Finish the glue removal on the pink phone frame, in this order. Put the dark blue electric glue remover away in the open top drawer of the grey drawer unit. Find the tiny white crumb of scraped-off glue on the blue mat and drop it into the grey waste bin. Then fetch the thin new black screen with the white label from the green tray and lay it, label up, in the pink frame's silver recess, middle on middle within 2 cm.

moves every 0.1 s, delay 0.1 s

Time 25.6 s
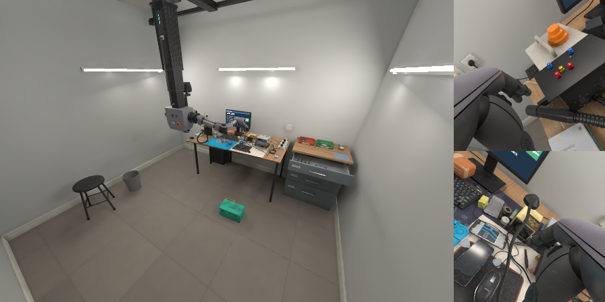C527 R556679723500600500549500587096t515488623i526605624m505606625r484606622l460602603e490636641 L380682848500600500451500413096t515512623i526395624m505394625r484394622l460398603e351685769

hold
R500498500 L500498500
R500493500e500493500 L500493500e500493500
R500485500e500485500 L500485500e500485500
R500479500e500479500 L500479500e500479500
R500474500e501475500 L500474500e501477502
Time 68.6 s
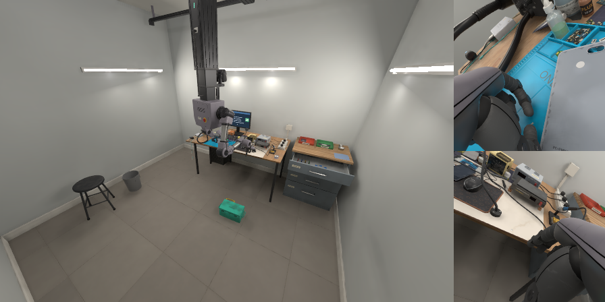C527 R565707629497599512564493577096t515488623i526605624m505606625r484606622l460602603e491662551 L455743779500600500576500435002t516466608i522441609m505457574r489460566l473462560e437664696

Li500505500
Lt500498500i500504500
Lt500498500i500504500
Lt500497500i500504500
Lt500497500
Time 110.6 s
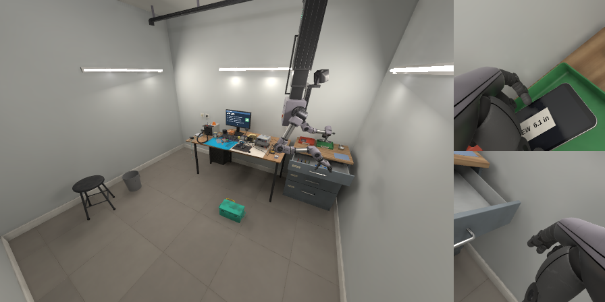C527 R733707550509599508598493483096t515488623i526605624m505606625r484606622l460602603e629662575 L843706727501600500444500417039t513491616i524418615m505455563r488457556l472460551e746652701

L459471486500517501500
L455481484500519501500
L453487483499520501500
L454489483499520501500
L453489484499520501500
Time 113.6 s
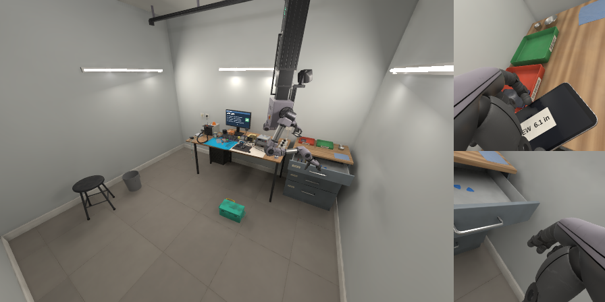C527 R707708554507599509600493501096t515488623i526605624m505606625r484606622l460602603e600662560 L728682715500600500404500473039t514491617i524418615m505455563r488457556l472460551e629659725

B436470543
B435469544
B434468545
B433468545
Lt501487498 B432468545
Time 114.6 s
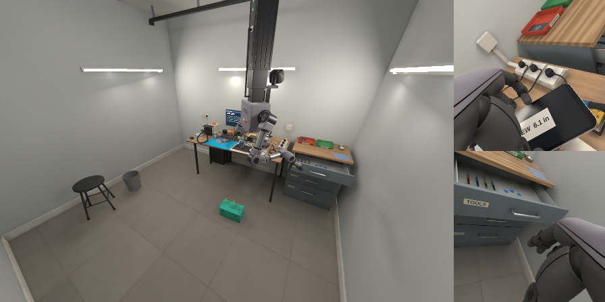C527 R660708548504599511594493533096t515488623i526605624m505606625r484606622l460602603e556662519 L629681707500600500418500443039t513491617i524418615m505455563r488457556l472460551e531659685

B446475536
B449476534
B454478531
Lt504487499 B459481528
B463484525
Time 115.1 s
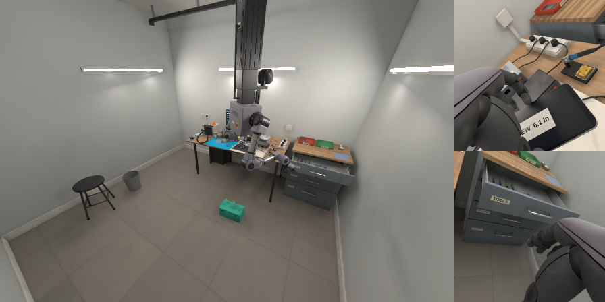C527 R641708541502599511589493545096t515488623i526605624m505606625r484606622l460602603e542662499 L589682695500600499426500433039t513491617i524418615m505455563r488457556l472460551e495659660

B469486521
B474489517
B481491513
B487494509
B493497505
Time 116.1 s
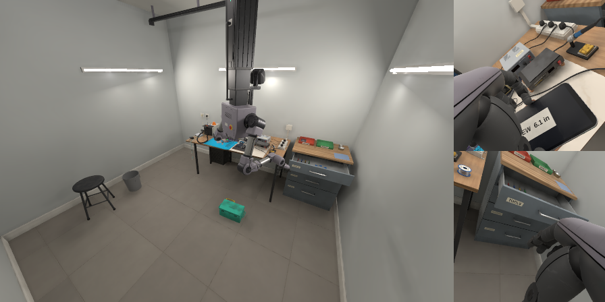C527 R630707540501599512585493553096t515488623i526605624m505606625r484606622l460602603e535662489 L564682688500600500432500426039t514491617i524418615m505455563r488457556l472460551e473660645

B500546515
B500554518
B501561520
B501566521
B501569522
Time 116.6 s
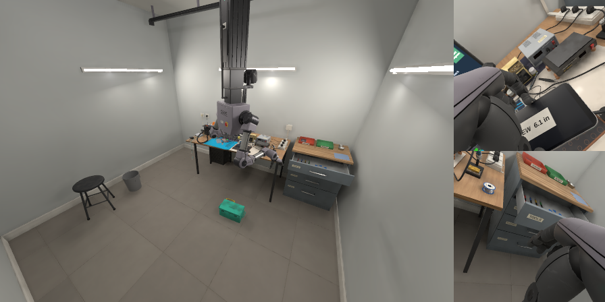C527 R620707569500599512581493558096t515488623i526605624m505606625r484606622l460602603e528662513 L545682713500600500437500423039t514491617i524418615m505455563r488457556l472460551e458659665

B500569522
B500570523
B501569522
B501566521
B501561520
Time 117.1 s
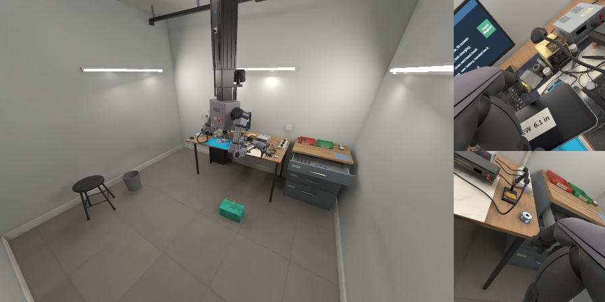C527 R602708611499599512576493564096t515488623i526605624m505606625r484606622l460602603e515662547 L515681748500600500443500418039t514491617i524418615m505455563r488457556l472460551e433659692

B500557519
B500549516
B501542513
B501533510
B501523508
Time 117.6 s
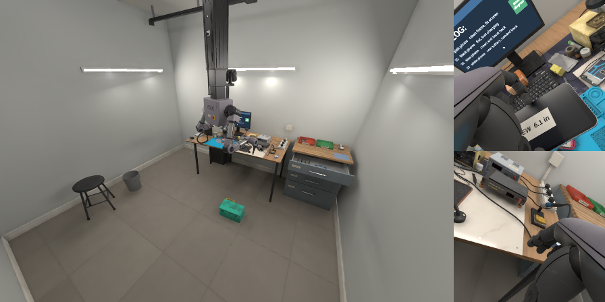C527 R586708641499599512572493569096t515488623i526605624m505606625r484606622l460602603e504662572 L491681773500600500449500414039t514491617i524418615m505455563r488457556l472460551e412659712

B500514505
hold
hold
hold
Lt502487498i499511498
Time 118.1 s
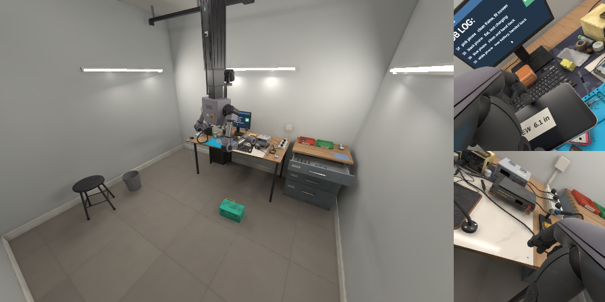C527 R582708648499599512571493570096t515488623i526605624m505606625r484606622l460602603e501662577 L485682778500600500450500413039t514491617i524418615m505455563r488457556l472460551e407659716

hold
hold
hold
L501507504500503500500
L501514508500507500500
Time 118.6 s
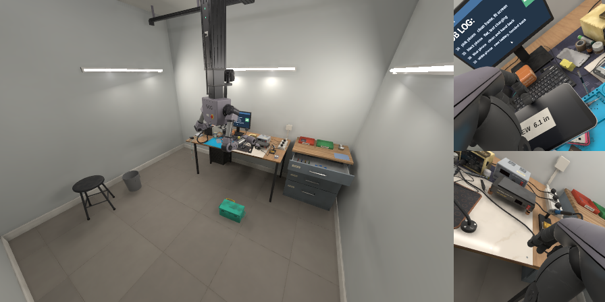C527 R582708648498599512571493570096t515488623i526605624m505606625r484606622l460602603e501662577 L485682778500600500450500413039t513491617i524418615m505455563r488457556l472460551e407659716

L502522512500512500500
L502527515500515500500
L503531517500516500500
L504534519500517499500
L505538519500518499500
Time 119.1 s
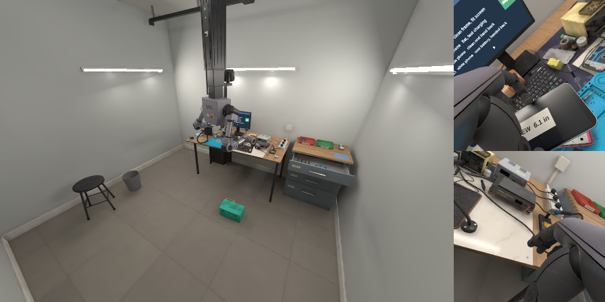C527 R582708648498599512571493570096t515488623i526605624m505606625r484606622l460602603e501662577 L486694785499600499433499426039t513491617i524418615m505455563r488457556l472460551e402655723

L505541519500517499500
L506544517501514499500
L508546514501510500500
L509545510500506500500
L509539506
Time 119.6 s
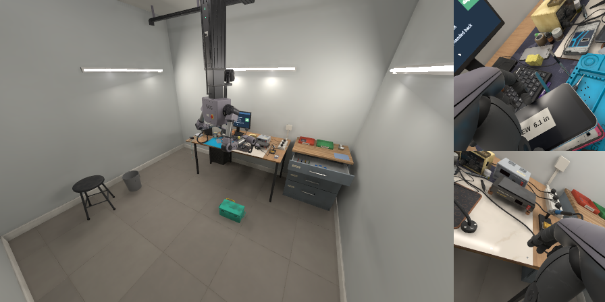C527 R582708648499599512571493570096t515488623i526605624m505606625r484606622l460602603e501662577 L489716794499600500415499447039t513491617i524418615m505455563r488457556l472460551e410658726

L506530504
L504523502
L503513501
L502504501
hold
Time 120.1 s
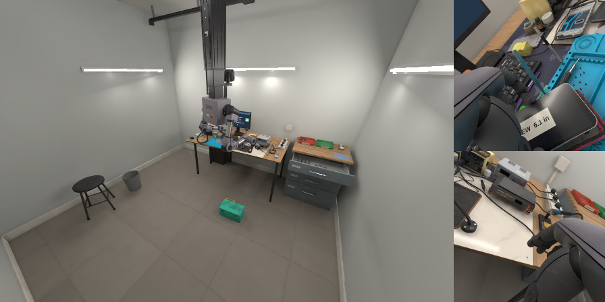C527 R582708648499599512571493570096t515488623i526605624m505606625r484606622l460602603e501662577 L492731796500600499414499449039t513491617i524418615m505455563r488457556l472460551e421663725

hold
L499505499
L499510498
L499512498
L499511499
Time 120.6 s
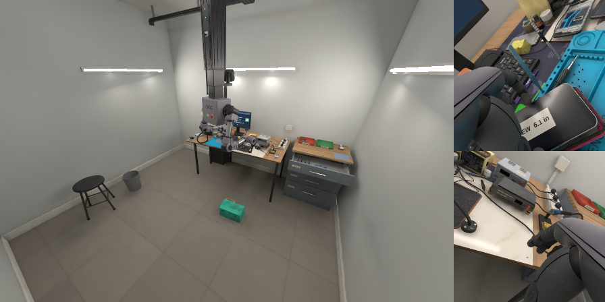C527 R582708648498599512571493570096t515488623i526605624m505606625r484606622l460602603e501662577 L492734796500600499414499449039t513491617i524418615m505455563r488457556l472460551e422663724

L500509500
L500507501
hold
L500502500
hold
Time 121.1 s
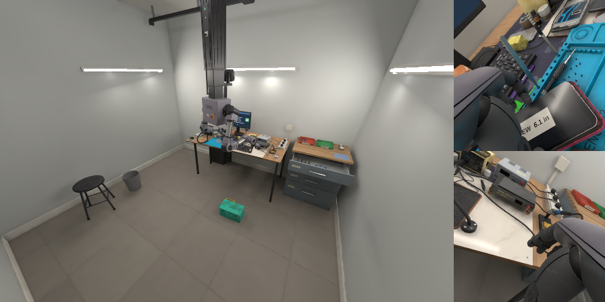C527 R582708648498599512571493570096t515488623i526605624m505606625r484606622l460602603e501662577 L492737796500600500414500449039t513491617i524418615m505455563r488457556l472460551e424664724

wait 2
L499499500t502494499i500506499
L499496500t501500500i500501500
L500494500t500501501i500499501
L500494500t499501502i500499502
L500494500t499502504i500496505m500500502r500501502l500501501
L500494500t500505507i500494509m500501505r500501505l500501504
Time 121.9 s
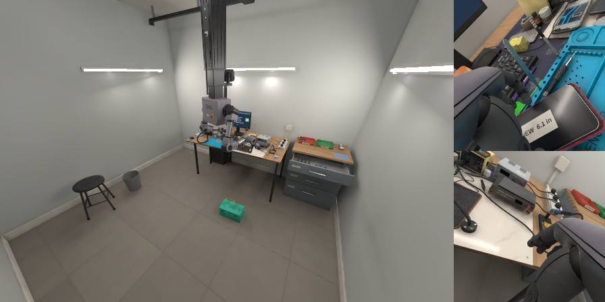C527 R582708648498599512571493570096t515488623i526605624m505606625r484606622l460602603e501662577 L492735796500600500414500448040t513492618i524417616m505455563r488457556l472460551e423664724

L500494500t502506505m500500506r500503506l500501504
L499492499t502504503i500495504m500500506r500502506l500501505
L497487498m500500506r500501505l500501504
L494479497t501501500r500500504l500501504
L491470495
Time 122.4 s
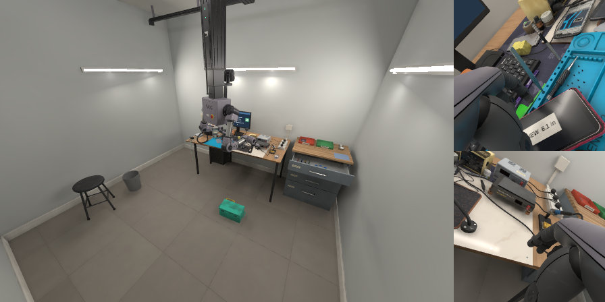C527 R582708648498599512571493570096t515488623i526605624m505606625r484606622l460602603e501662577 L491731796500600500414500449051t515498624i525409625m505456571r489460564l473462557e420663724

L486464492
L480461489m500500501
L476460487
L476464487
L478469487
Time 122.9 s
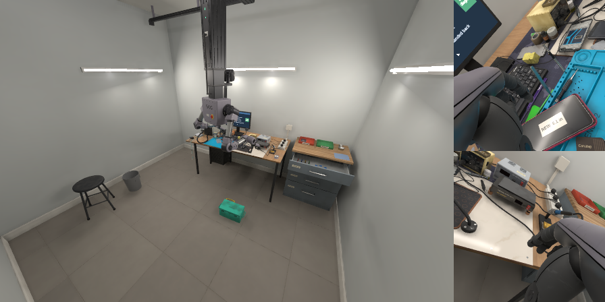C527 R582708648498599512571493570096t515488623i526605624m505606625r484606622l460602603e501662577 L483712791500600500414500448052t515498624i525408625m505456574r489460566l473462559e400652727

L483476490
L488482492
L494490495
hold
hold
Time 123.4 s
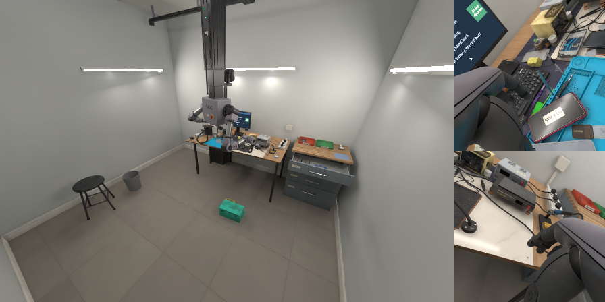C527 R582708648498599512571493570096t515488623i526605624m505606625r484606622l460602603e501662577 L475700786500600500414499449052t515498624i525408625m505456574r489460566l473462559e384631737

hold
hold
hold
hold
hold
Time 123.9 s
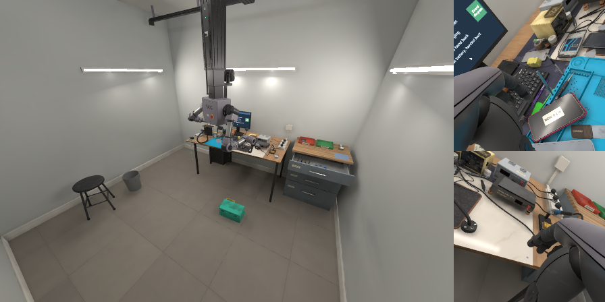C527 R582708648498599512571493570096t515488623i526605624m505606625r484606622l460602603e501662577 L475700786500600499414499449052t515498624i525408625m505456574r489460566l473462559e383631738

hold
hold
hold
hold
hold
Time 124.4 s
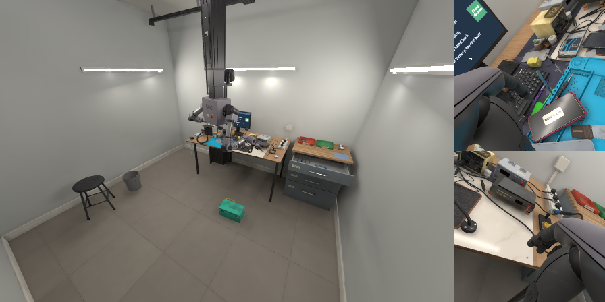C527 R582708648498599512571493570096t515488623i526605624m505606625r484606622l460602603e501662577 L475700786500600499414499449052t515498624i525408625m505456574r489460566l473462559e383631738

done
